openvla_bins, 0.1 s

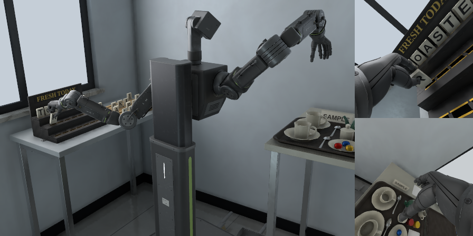R 609 -260 1634, 3 95 32, 70 -24 67, 81, tips 13 -10 103, 18 89 104, 3 90 105, -11 90 102, -24 88 86. L -655 -17 1993, -42 78 46, 71 60 -37, 6, tips 12 -30 104, 20 -49 105, 6 -48 105, -8 -36 47, -18 -35 43. Base. Camera 713, -3 -95 -32

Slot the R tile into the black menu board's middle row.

128 128 128 128 128 128 255 128 128 128 128 128 128 128 128 128 128 128 128 128 128 128 128 128 128 128 128 128 0 128 128 128 128 128 128 128 128 128 128 128 128 128 128 128 128 128 128
